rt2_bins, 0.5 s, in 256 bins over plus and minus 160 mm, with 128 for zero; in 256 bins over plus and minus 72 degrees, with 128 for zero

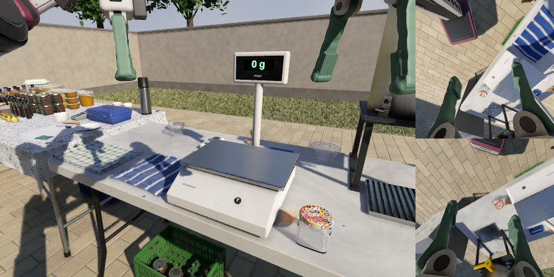R 522 72 387, 0 0 -100, 0 100 0, 100. L 246 294 390, 0 -1 -100, -3 100 -1, 100. Camera 279 -155 415, 23 91 -35, 97 -26 -2

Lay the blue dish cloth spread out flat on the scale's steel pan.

0 128 128 128 128 128 128 0 185 149 122 108 135 196 0
